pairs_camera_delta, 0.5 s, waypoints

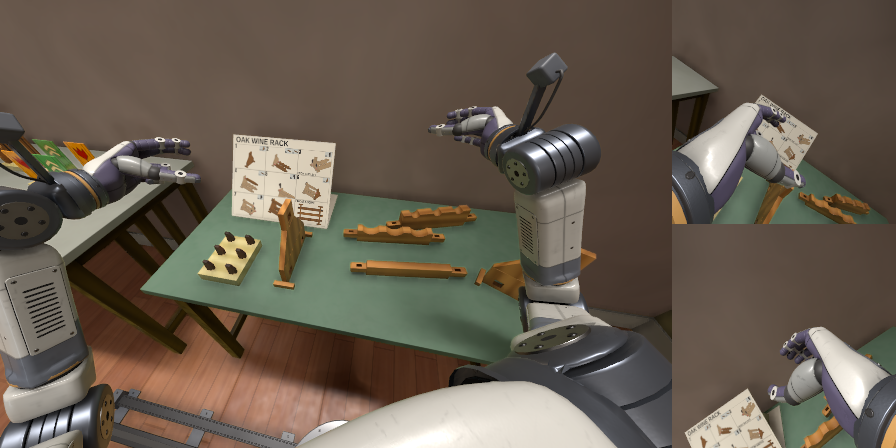R 227 -209 467, -62 -31 72, 74 -52 42, 52, tips 15 14 125, 21 80 125, 4 82 125, -12 81 122, -27 82 109. L -281 -117 423, 79 -13 60, 52 68 -52, 92, tips 15 7 124, 24 -100 125, 6 -101 125, -10 -40 66, -21 -39 59. Base. Head -23 44. Camera 1421, 0 -72 -69

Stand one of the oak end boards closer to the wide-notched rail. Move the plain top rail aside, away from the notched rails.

R: position x=+9 y=+137 z=+87 rotation rx=-11.9 ry=-7.3 rz=-23.7 grip=-3 thumb thumb_x=+0 thumb_y=+1 thumb_z=+0 index index_x=+0 index_y=-1 index_z=+0 middle middle_x=+0 middle_y=-2 middle_z=+0 ring ring_x=+0 ring_y=+0 ring_z=+0 little little_x=+0 little_y=+0 little_z=+0 | L: position x=+82 y=+28 z=+133 rotation rx=-9.7 ry=+13.0 rz=+31.7 grip=-1 thumb thumb_x=+0 thumb_y=+0 thumb_z=+0 index index_x=+0 index_y=+1 index_z=+0 middle middle_x=+0 middle_y=-1 middle_z=+0 ring ring_x=+0 ring_y=+0 ring_z=+0 little little_x=+1 little_y=+0 little_z=+1 | base forward=+0 left=+0 turn_left=+0.0
